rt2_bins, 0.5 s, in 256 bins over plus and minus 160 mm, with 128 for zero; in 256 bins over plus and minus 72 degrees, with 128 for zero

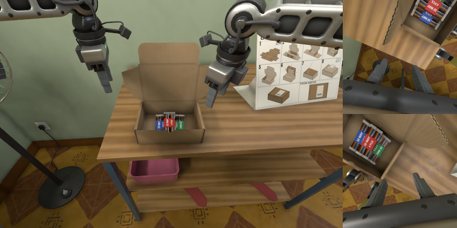R 481 -134 157, 17 2 -99, 74 -67 11, 60. L 529 195 176, 5 -1 -100, -97 -26 -4, 56. Base. Head 0 42. Camera 123 0 411, 74 0 -67, 0 -100 0

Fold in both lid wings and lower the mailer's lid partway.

0 188 93 146 125 141 185 124 158 131 133 129 132 109 125 128 128 128 128 128
